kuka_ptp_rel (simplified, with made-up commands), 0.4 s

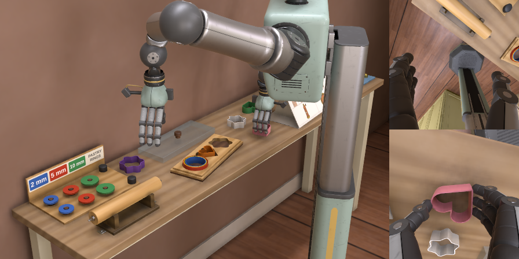R joints 45 98 -112 114 -23 -15 18, 158 -514 859, 0 1 -100, 25 97 1, 65, tips 0 -46 145, 23 37 146, 0 37 146, -23 37 146. L joints 125 46 -123 127 -71 15 -103, 430 224 1163, 0 0 -100, 0 -100 0, 126, tips 0 76 145, 23 -74 147, 0 -74 147, -23 -74 147. Torso joints 902. Base. Camera 29 1677 1879, 17 -89 -43, -98 -19 0

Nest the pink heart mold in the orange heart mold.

R: PTP_REL {A1 2.35, A2 1.12, A3 7.44, A4 7.22, A5 -11.07, A6 -3.89, A7 1.93}
R: GRIP(51.0)
L: PTP_REL {A1 -0.10, A2 -0.16, A3 -0.02, A4 -0.30, A5 0.03, A6 0.07, A7 -0.14}
